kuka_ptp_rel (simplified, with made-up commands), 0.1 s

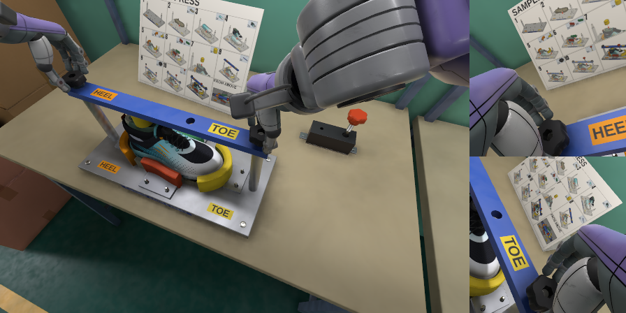R joints 148 37 -114 138 64 -68 94, 407 -44 219, 0 -1 -100, 97 26 0, 49, tips 15 15 124, 21 79 126, 4 78 125, -13 79 122. L joints 130 70 -101 99 78 -58 28, 563 342 221, -1 0 -100, -100 9 1, 49, tips 15 -15 124, 21 -79 126, 4 -78 125, -12 -79 121. Torso joints 421. Base. Head 0 54. Camera 163 0 492, 58 0 -81, 0 -100 0

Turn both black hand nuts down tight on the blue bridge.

R: PTP_REL {A1 0.18, A2 2.15, A3 -1.04, A4 -1.59, A5 3.92, A6 6.33, A7 -13.10}
R: GRIP(48.9)
L: PTP_REL {A1 0.53, A2 -1.14, A3 -0.65, A4 1.07, A5 -3.54, A6 -3.71, A7 9.24}
L: GRIP(49.0)
